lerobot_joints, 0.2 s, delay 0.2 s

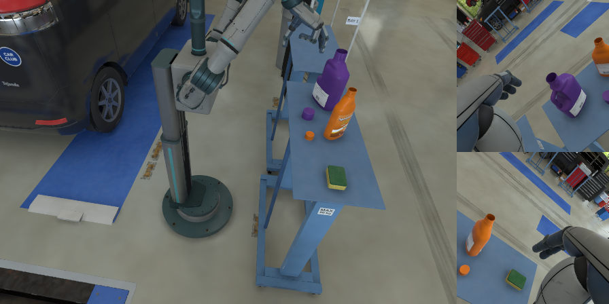R joints 151 42 86 70 -26 -136 81, 462 -232 1459, 0 0 -100, 100 0 0, 93, tips 15 -10 122, 24 103 119, 6 105 123, -9 32 78, -19 32 71. L joints 161 36 86 66 -6 -153 98, 384 200 1512, 0 0 -100, -100 0 0, 93, tips 16 35 108, 21 -129 102, 4 -129 106, -13 -128 104, -31 -118 85. Torso joints 834. Camera 373 -1104 1845, -10 68 -73, 98 19 4
{"right_j1.pos": 150.8, "right_j2.pos": 41.9, "right_j3.pos": 85.9, "right_j4.pos": 70.1, "right_j5.pos": -25.8, "right_j6.pos": -136.3, "right_j7.pos": 80.9, "right_grip.pos": 100, "right_thumb_x.pos": 15.0, "right_thumb_y.pos": -9.9, "right_thumb_z.pos": 122.0, "right_index_x.pos": 24.1, "right_index_y.pos": 103.2, "right_index_z.pos": 119.1, "right_middle_x.pos": 6.0, "right_middle_y.pos": 105.1, "right_middle_z.pos": 122.9, "right_ring_x.pos": -8.7, "right_ring_y.pos": 31.5, "right_ring_z.pos": 78.5, "right_little_x.pos": -18.7, "right_little_y.pos": 32.2, "right_little_z.pos": 70.9, "left_j1.pos": 160.6, "left_j2.pos": 36.3, "left_j3.pos": 85.6, "left_j4.pos": 66.0, "left_j5.pos": -5.9, "left_j6.pos": -153.5, "left_j7.pos": 97.7, "left_grip.pos": 100, "left_thumb_x.pos": 15.5, "left_thumb_y.pos": 35.4, "left_thumb_z.pos": 107.8, "left_index_x.pos": 21.3, "left_index_y.pos": -128.7, "left_index_z.pos": 101.6, "left_middle_x.pos": 3.9, "left_middle_y.pos": -128.9, "left_middle_z.pos": 106.4, "left_ring_x.pos": -12.6, "left_ring_y.pos": -128.2, "left_ring_z.pos": 104.4, "left_little_x.pos": -30.6, "left_little_y.pos": -118.0, "left_little_z.pos": 84.6, "t1.pos": 833.9}

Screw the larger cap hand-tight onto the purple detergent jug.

{"right_j1.pos": 150.4, "right_j2.pos": 42.2, "right_j3.pos": 86.0, "right_j4.pos": 71.3, "right_j5.pos": -26.3, "right_j6.pos": -135.4, "right_j7.pos": 80.9, "right_grip.pos": 95, "right_thumb_x.pos": 15.0, "right_thumb_y.pos": -1.4, "right_thumb_z.pos": 122.0, "right_index_x.pos": 24.1, "right_index_y.pos": 96.2, "right_index_z.pos": 121.1, "right_middle_x.pos": 6.0, "right_middle_y.pos": 96.6, "right_middle_z.pos": 122.9, "right_ring_x.pos": -8.7, "right_ring_y.pos": 31.5, "right_ring_z.pos": 78.2, "right_little_x.pos": -18.4, "right_little_y.pos": 32.0, "right_little_z.pos": 70.7, "left_j1.pos": 159.5, "left_j2.pos": 37.6, "left_j3.pos": 86.7, "left_j4.pos": 67.7, "left_j5.pos": -7.7, "left_j6.pos": -152.0, "left_j7.pos": 97.7, "left_grip.pos": 100, "left_thumb_x.pos": 15.1, "left_thumb_y.pos": 30.3, "left_thumb_z.pos": 110.6, "left_index_x.pos": 21.4, "left_index_y.pos": -121.2, "left_index_z.pos": 106.8, "left_middle_x.pos": 3.9, "left_middle_y.pos": -123.2, "left_middle_z.pos": 110.7, "left_ring_x.pos": -12.7, "left_ring_y.pos": -119.5, "left_ring_z.pos": 110.2, "left_little_x.pos": -29.5, "left_little_y.pos": -116.6, "left_little_z.pos": 86.5, "t1.pos": 833.7}
